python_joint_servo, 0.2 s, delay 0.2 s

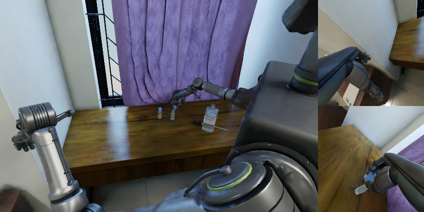R joints 14 49 65 88 -56 -70, 633 -603 888, 23 2 -97, 76 62 19, 16, tips 19 39 147, 29 74 149, 7 73 149, -12 51 67, -26 50 61. L joints 41 17 102 14 -105 14, 729 265 1112, 0 0 -100, -100 0 0, 114, tips 18 13 147, 25 -124 148, 5 -124 149, -15 -125 145, -33 -123 122. Torso joints 863. Camera 133 445 1638, 44 -71 -54, -84 -54 4
right.servo_j([0.252, 0.860, 1.129, 1.544, -0.985, -1.218])
right.gripper.move(0.016)
right.move_thumb(0.019, 0.039, 0.147)
right.move_index(0.029, 0.074, 0.149)
right.move_middle(0.007, 0.073, 0.149)
right.move_ring(-0.012, 0.051, 0.067)
right.move_little(-0.026, 0.050, 0.061)
left.servo_j([0.718, 0.305, 1.784, 0.250, -1.824, 0.248])
left.gripper.move(0.114)
left.move_thumb(0.018, 0.013, 0.147)
left.move_index(0.025, -0.124, 0.148)
left.move_middle(0.005, -0.124, 0.149)
left.move_ring(-0.015, -0.125, 0.145)
left.move_little(-0.033, -0.123, 0.122)
torso.move(0.863)

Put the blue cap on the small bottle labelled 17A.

right.servo_j([0.314, 0.852, 0.940, 1.675, -1.010, -1.495])
right.gripper.move(0.002)
right.move_thumb(0.020, 0.053, 0.143)
right.move_index(0.027, 0.067, 0.147)
right.move_middle(0.007, 0.066, 0.146)
right.move_ring(-0.013, 0.051, 0.066)
right.move_little(-0.025, 0.049, 0.061)
left.servo_j([0.717, 0.306, 1.785, 0.252, -1.825, 0.248])
